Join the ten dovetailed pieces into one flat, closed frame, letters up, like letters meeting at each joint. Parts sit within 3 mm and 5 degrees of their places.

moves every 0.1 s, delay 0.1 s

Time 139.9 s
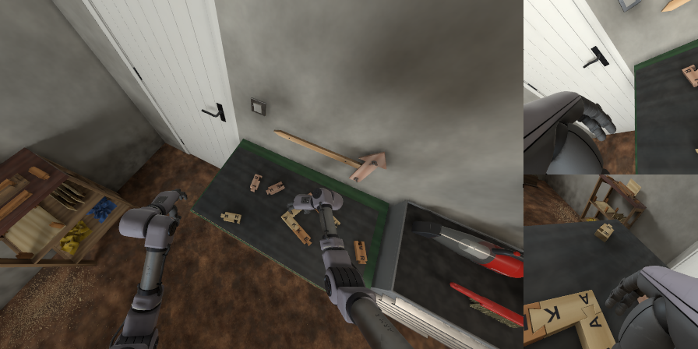C563 R549728313500600499406500534065t514507624i524587625m505587626r489540566l473538559e560650235 L419676300500600500500500400066t515494624i524413625m505413625r489460566l473462559e420652199 E500563

R498506514501515500500
R498503509501510500500
R499502505
hold
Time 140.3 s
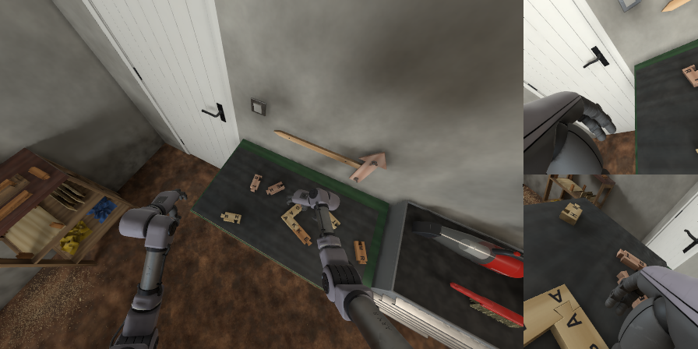C563 R548730318500600500414500551065t514507624i524587625m505587626r489540566l473538559e559649236 L419676300500600500500500400066t515494624i524413625m505413625r489460566l473462559e420652199 E500563

hold
hold
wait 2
B503502503
B511509510
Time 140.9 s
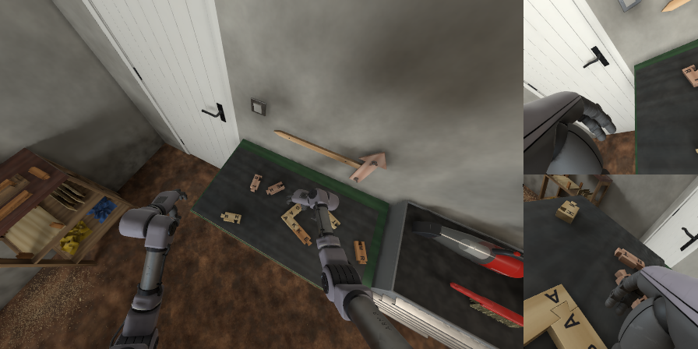C563 R548730318500600500414500551065t514507624i524587625m505587626r489540566l473538559e558649236 L419676300500600500500500400066t515494624i524413625m505413625r489460566l473462559e420652199 E500563

B523519521
B535529530
B542535537
B546538540
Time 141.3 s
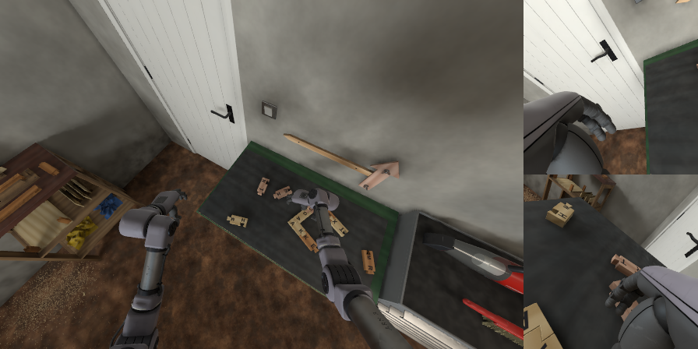C563 R548730319500600500414500551065t514507624i524587625m505587626r489540566l473538559e556649239 L419676300500600500500500400066t515494624i524413625m505413625r489460566l473462559e418652200 E500563

B546539541
B541535537
B532527530
B522518520
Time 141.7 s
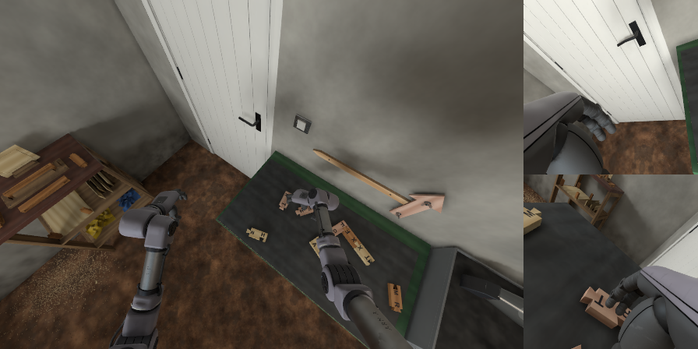C563 R547730319500600500414500551065t514507624i524587625m505587626r489540566l473538559e557649238 L419676300500600500500500400066t515494624i524413625m505413625r489460566l473462559e419652199 E500563

hold
hold
hold
hold
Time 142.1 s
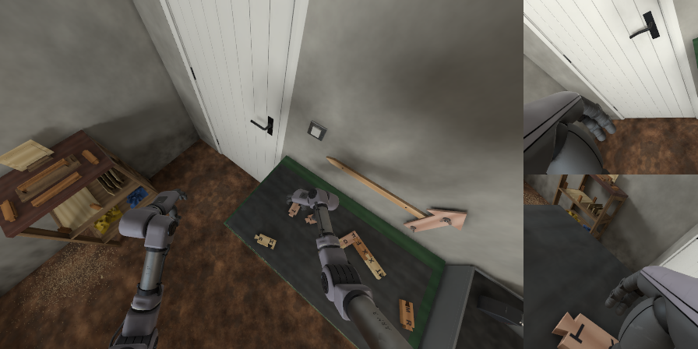C563 R548730318500600500414500551065t514507624i524587625m505587626r489540566l473538559e559649236 L419676300500600500500500400066t515494624i524413625m505413625r489460566l473462559e420652199 E500563

hold
hold
hold
R499507501t501504500i500496500m500496500
